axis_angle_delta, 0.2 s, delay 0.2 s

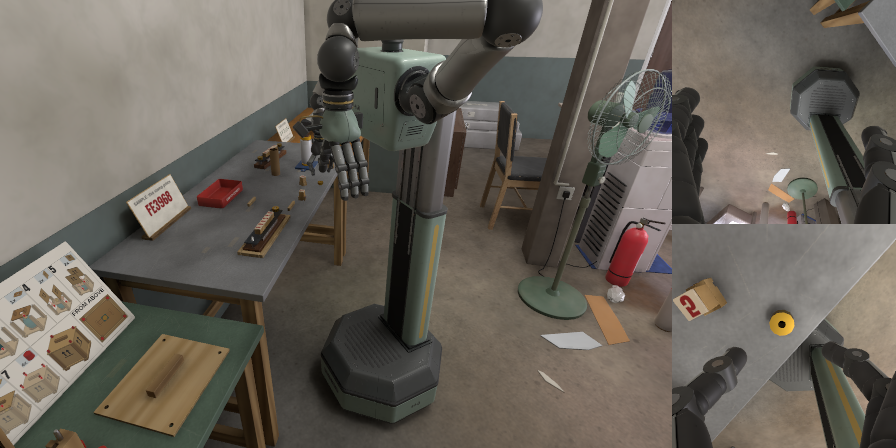R 67 -493 73, 0 -1 -100, -100 -2 0, 62, tips 0 -41 145, 23 101 131, 0 39 146, -23 101 131. L 418 361 431, 1 0 -100, 0 -100 0, 126, tips 0 76 145, 23 -74 147, 0 -74 147, -23 -74 147. Base. Camera 766 1039 757, -39 -77 -50, -89 45 0

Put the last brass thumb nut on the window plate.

right position: -0.4 -0.3 -0.6; rotation: 0.08 0.01 1.00 1.2; gripper: 6.2; thumb: 0.0 0.0 0.0; index: 0.0 0.2 -0.2; middle: 0.0 0.0 0.0; ring: 0.0 0.2 -0.2
left position: 0.0 0.0 0.0
base: 0.0 0.0 0.0
